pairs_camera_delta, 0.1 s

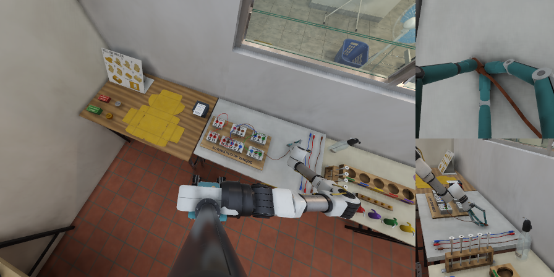R 719 52 1197, 43 -15 89, -52 77 38, 8, tips 0 -18 200, 7 2 200, -5 3 199. Base. Camera 1159, -1 -36 -93

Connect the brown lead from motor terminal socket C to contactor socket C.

position x=-1 y=+0 z=+0 rotation rx=+2.4 ry=+2.1 rz=-1.4 grip=-8 thumb thumb_x=+0 thumb_y=+6 thumb_z=-2 index index_x=-1 index_y=-2 index_z=-1 middle middle_x=+3 middle_y=-6 middle_z=-2 | base forward=+0 left=+0 turn_left=+0.0
